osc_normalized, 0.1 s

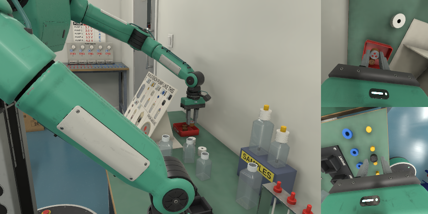R 513 -580 829, -1 0 -100, -96 -29 1, 38. L 686 180 848, 0 0 -100, -93 -36 0, 27. Base. Camera 480 -916 1280, 4 95 -31, 100 -4 3

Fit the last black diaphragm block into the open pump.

[0.001, 0.005, 0.001, 0.000, 0.000, 0.000, 0.31, 0.000, 0.000, 0.000, 0.000, 0.000, 0.000, 0.57, 0.000, 0.000, 0.000]
